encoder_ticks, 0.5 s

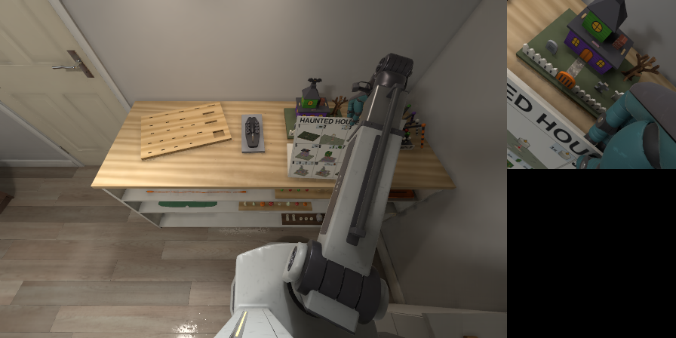R joints 24 106 101 6 -92 -23, 587 -215 268, -37 0 -93, 93 -1 -37, 0, tips 14 41 122, 22 53 121, 5 53 123, -8 29 64, -17 31 56. Torso joints 613. Base. Head 0 57. Camera 24 170 800, 54 0 -84, 0 -100 0
2324,3256,101,2116,999,1791,0,14,41,122,22,53,121,5,53,123,-8,29,64,-17,31,56,613,0,0,2048,2048,2700

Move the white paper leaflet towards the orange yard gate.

2301,3230,144,2086,964,1809,0,14,65,110,20,43,117,5,39,116,-8,29,63,-17,31,57,613,0,0,2048,2048,2699
